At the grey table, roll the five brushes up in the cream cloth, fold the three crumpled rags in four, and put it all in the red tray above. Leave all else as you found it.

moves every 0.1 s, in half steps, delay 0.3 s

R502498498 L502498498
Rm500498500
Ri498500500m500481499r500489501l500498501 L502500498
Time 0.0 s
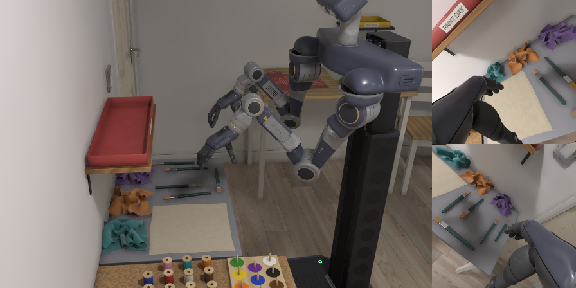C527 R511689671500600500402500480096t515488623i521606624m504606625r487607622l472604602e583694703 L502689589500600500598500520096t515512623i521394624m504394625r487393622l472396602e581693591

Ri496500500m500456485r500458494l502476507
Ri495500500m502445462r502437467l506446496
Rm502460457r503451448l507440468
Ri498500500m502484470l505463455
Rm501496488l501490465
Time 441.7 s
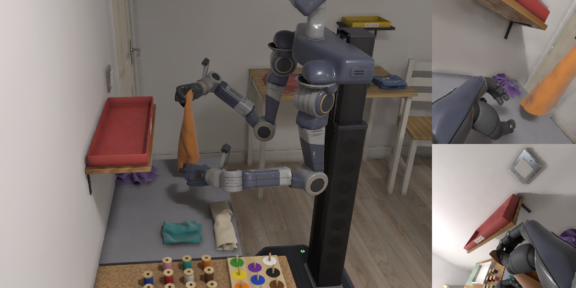C527 R473654648509504400400500491000t515545622i523554625m505551624r490543556l478542551e554703689 L482707607493546588599514501038t515479625i524427626m507427626r490460566l479461560e583704586

hold
R502498502500510500500
R504498506500522500500
R506498506500528500500
R506498504500528500500
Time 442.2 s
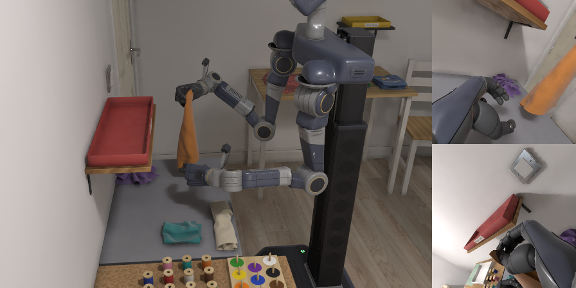C527 R472654648508504400400500492000t515545622i523554625m505551624r490543556l478542551e554703689 L482707607493546588599514501038t515479625i524427626m507427626r490460566l479461560e583704586

R504498504500526500500
R504498504500526500500
R504500504500526500500
R504500506500528500500
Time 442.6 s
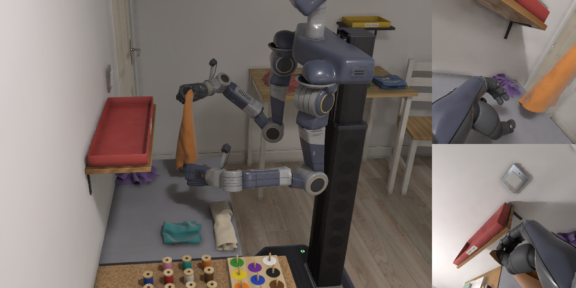C527 R472654650485504401401501515000t515545622i523554625m505550623r490543556l478542551e565704688 L482707607493546588599514501038t515479625i524427626m507427626r490460566l479461560e583704586

R504498504500528500500
R504498504500526500500
R504498504500526500500
R502498504500528498500
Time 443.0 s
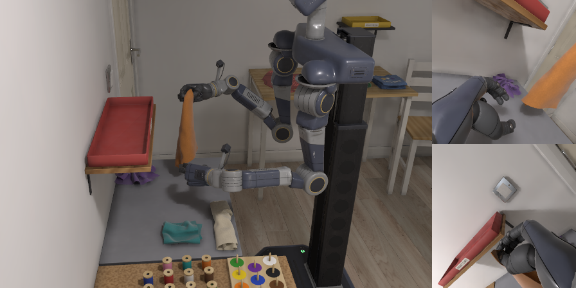C527 R472654651468504406405501532000t515545622i523554625m505550623r490543556l478542551e572704688 L482707607493546588599514501038t515479625i524427626m507427626r490460566l479461560e583704586

R502498504500528498500
R504500504502526500500
R504498504502526500500
R502498502500528500500i498488495
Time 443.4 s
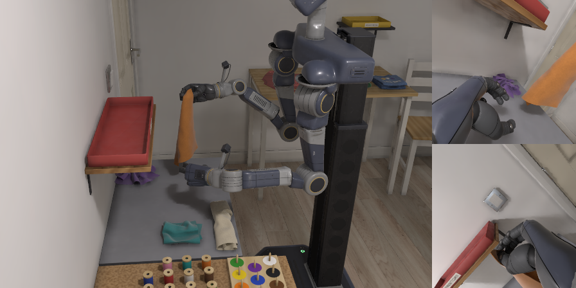C527 R471653652447505415415502553000t515545622i523554625m505550623r490543556l478542551e579703690 L482707607493546588599514501038t515479625i524427626m507427626r490460566l479461560e583704586

R502498504500528500500t503520491
R502498504500528500500
R502498504500528500500
R500498504502528500500t503520490i498487494
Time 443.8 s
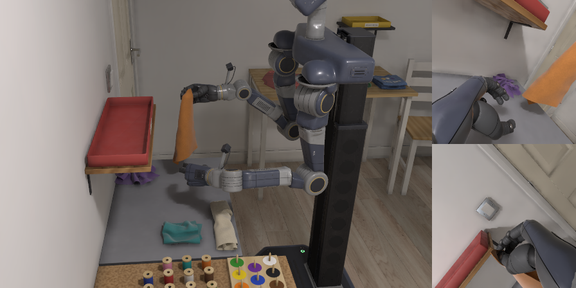C527 R471653653431506428428501569000t515545622i523554625m505550623r490543556l478542551e581703691 L482707607493546588599514501038t515479625i524427626m507427626r490460566l479461560e583704586

R500498504502526500500m500490494
R502498504500526500500
R502498502500528500500i496488495
R500496502500528500500m502491495
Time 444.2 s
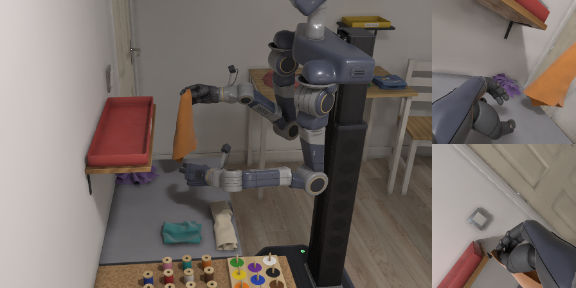C527 R470653654419506441441501581000t516546622i524554625m505551624r490543556l478542551e577703692 L482707607493546588599514501038t515479625i524427626m507427626r490460566l479461560e583704586

R500498504500528500500
R500500504500526500500
R502498502502526500500t501520490
R500498502502528498500
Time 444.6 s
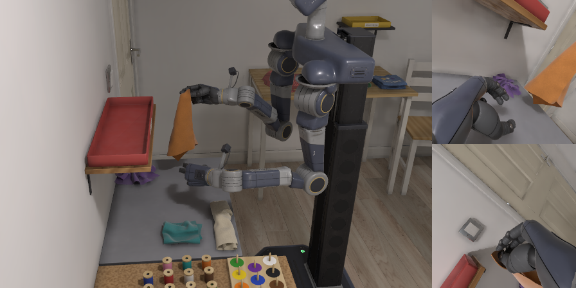C527 R470653656408506462462501592000t517546622i524554625m506550624r490543556l478542551e566704690 L482707607493546588599514501038t515479625i524427626m507427626r490460566l479461560e583704586

R500498500500526498500
R500498500500526500500i497486494
R500498502500528500500
R500498504500526500500t501521490
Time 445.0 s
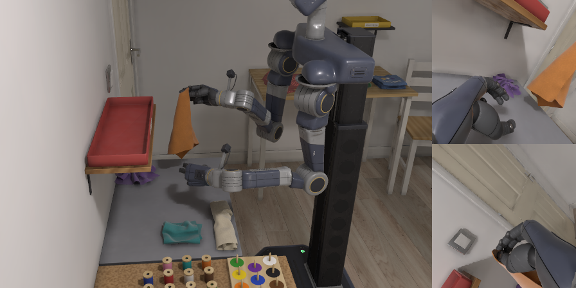C527 R469653656402507479479500598000t518546622i524554625m507550624r490543556l478542551e559703687 L482707607493546588599514501038t515479625i524427626m507427626r490460566l479461560e583704586

R500498504500524500500m498490495
R500498502500520500500
R500498502500514498500
R500500502500508498500
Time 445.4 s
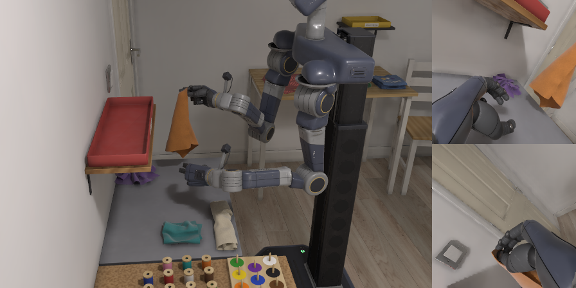C527 R469652658400506501501500600000t518546622i525554625m506549624r490543556l478542551e547701681 L482707607493546588599514501038t515479625i524427626m507427626r490460566l479461560e583704586

R502498502500504500500
hold
R502500500
hold
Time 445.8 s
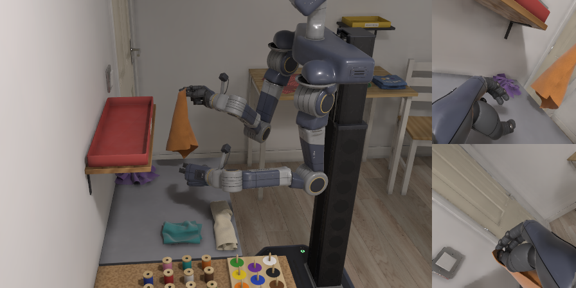C527 R469653658401507508508500600000t517547622i525554625m505548623r490543556l478542551e544699678 L482707607493546588599514501038t515479625i524427626m507427626r490460566l479461560e583704586

hold
hold
hold
hold
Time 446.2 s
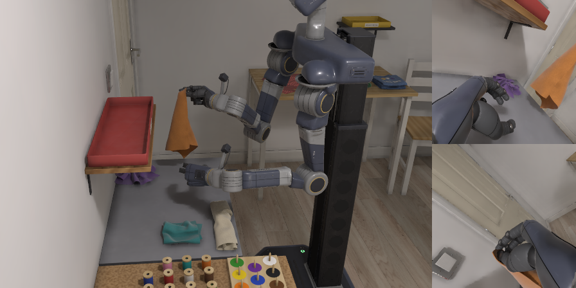C527 R469653658401507508508500600000t517547622i525554625m505548623r490543556l478542551e544699678 L482707607493546588599514501038t515479625i524427626m507427626r490460566l479461560e583704586

hold
hold
hold
hold
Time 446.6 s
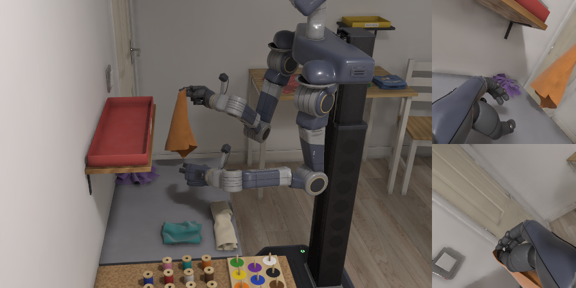C527 R469653658401507508508500600000t517547622i525554625m505548623r490543556l478542551e544699678 L482707607493546588599514501038t515479625i524427626m507427626r490460566l479461560e583704586

hold
hold
L502502512496488498500
L504504522492476494500t500499500i500501500m500501500
L508504526490472494500
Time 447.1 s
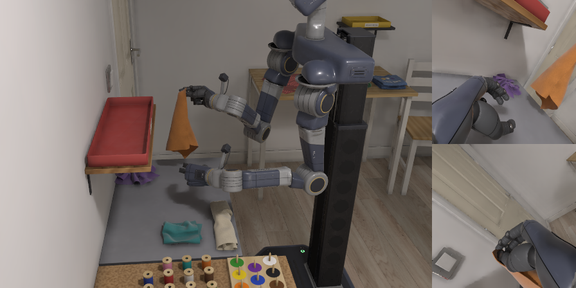C527 R469653658401507508508500600000t517547622i525554625m505548623r490543556l478542551e544699678 L482707607493546588599514501038t515479625i524427626m507427626r490460566l479461560e583704586

L508504526488472496500t500498500
L506506526488472496500t500499500i500501500
L504506526490472494500t500498500i500501500m500501500
L504506526490472494500t500499500i500501500e536488526
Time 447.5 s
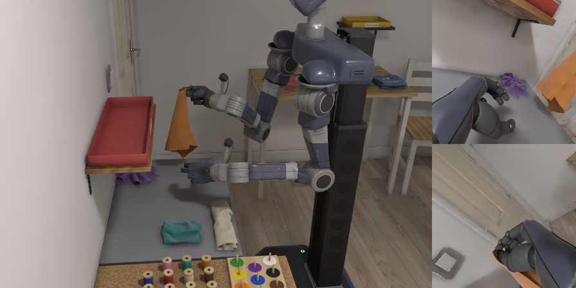C527 R469652658401507508508500600000t517547622i525554625m505548623r490543556l478542551e544699678 L482708611480552583598511517036t515479625i524428626m507428626r490460566l479461560e590703590

L506504526490472496500t500498500i500501500
R502498502 L504504526494470496500t500499500i500501500m500501500
L504504526496472498500
L502502516498484500500e514490514
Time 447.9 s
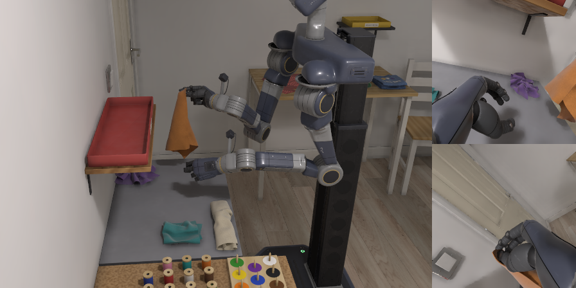C527 R469653658401507508508500600000t517547622i525554625m505548623r490543556l478542551e544699678 L482710616466559573593509536033t515477625i524429626m507429626r490460566l479461560e599700596

Le504502488
Le498506476
L502502506502494502500
L500504520508482504500
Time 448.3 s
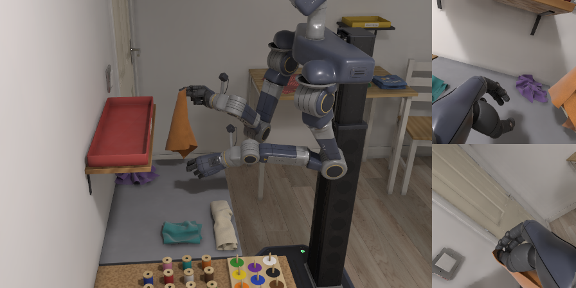C527 R469652658401507508508500600000t517547622i525554625m505548623r490543556l478542551e544699678 L482711620456561565586509550032t515476625i524429626m506430626r490460566l479461560e605697602

L500502526510480504500e516486532
Le506500496
Le498510472
Le496510464
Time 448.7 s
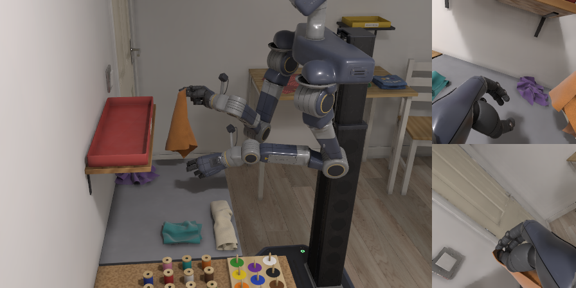C527 R469652658401507508508500600000t517547622i525554625m505548623r490543556l478542551e544699678 L481711623448557563581508559032t515476625i524430626m506430626r490460566l479461560e607695604

Le494510464
Le494510464
L502500506502496502500i500501500e496506478
L500502518510486506500
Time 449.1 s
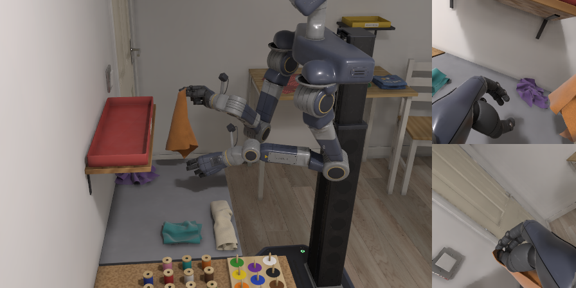C527 R469652658401507508508500600000t517547622i525554625m505548623r490543556l478542551e544699678 L481711624448557563580508559032t515476625i524430626m506430626r490460566l479461560e607697599

L498504528514480508500e516482554
L500500522510486506500e508490530
Le498504490
Le492510470
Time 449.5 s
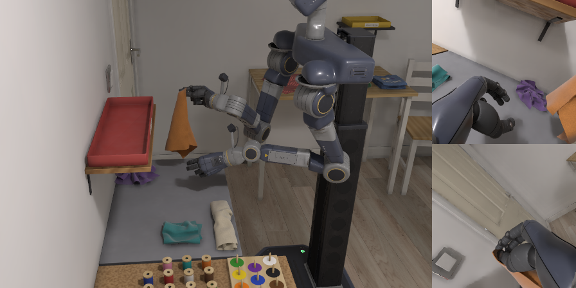C527 R469652658401507508508500600000t517547622i525554625m505548623r490543556l478542551e544699678 L481712626442553562576507565031t515476625i524430626m506430626r490460566l479461560e607697596

L500498496e488510466
L500500506504494502500m500501500e494504488
L500504522512482506500e508490538
L500502528514482508500e510484554
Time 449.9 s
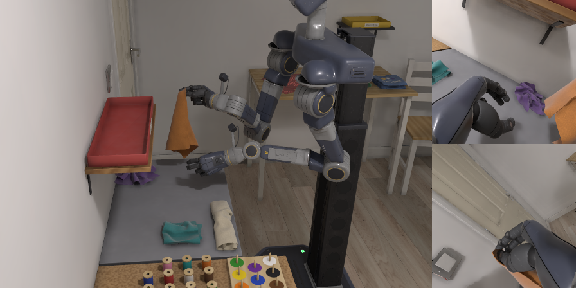C527 R469652658401507508508500600000t517547622i525554625m505548623r490543556l478542551e544699678 L480711628438550561573506568031t515476625i524430625m506430626r490460566l479461560e607697597

L498498518508492506500e500496518
Le492508482
L500500502504498502500e490510478
L498500516510490506500e492502504
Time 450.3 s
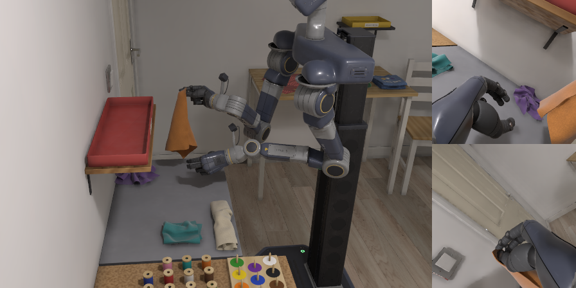C527 R469652658401507508508500600000t517547622i525554625m505548623r490543556l478542551e544699678 L480711632431543558566504575031t515476625i524430625m506430625r490460566l479461560e608696602

L494502534516484510500t500499500i500501500m500501500
L490500542518486514500
L490498536514492516500e468514490
L496498520508496510500e486504504
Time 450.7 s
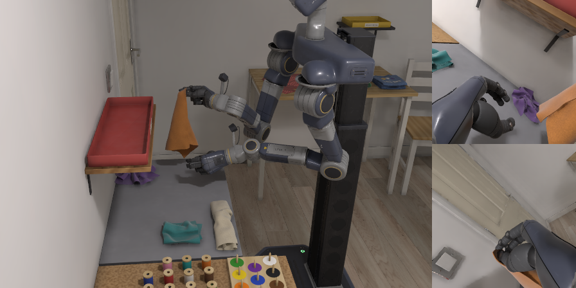C527 R469652658401507508508500600000t517547622i525554625m505548623r490543556l478542551e544699678 L479712634427537557562502579031t515476625i524431625m506431625r490460566l479461560e606697600

L500498506e506492524
L502498502502500502500t500499500e512488530
L498498508504500504500e498498510
L490492520508500510500e468518474
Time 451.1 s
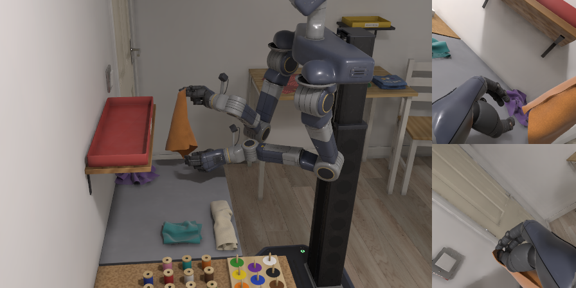C527 R468653658401507508508500600000t517547622i525554625m505548623r490543556l478542551e544699678 L476711641421526555557500582029t515475625i524431625m506431625r490460566l479461560e602698601

L486486524510500512500e422540416
L494498518e411536396
L502508506e446516438
L504504500498500500500e486504482
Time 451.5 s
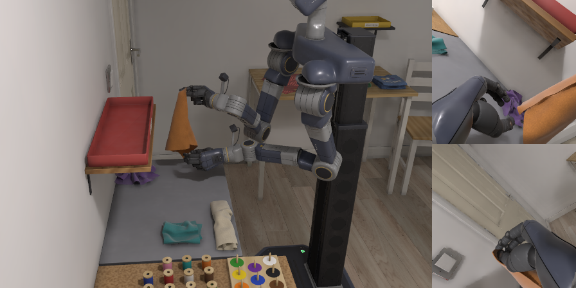C527 R469652658401507508508500600000t517547622i525554625m505548623r490543556l478542551e544699678 L475710644419520556557500582028t515475625i524431625m506431625r490460566l479461560e600698602

Le500500498
hold
hold
hold
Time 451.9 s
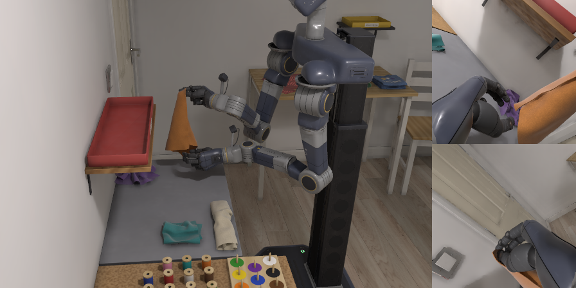C527 R469652658401507508508500600000t517547622i525554625m505548623r490543556l478542551e544699678 L474710645419518556557500582028t515475625i524431625m506431625r490460566l479461560e588703588

hold
hold
hold
hold
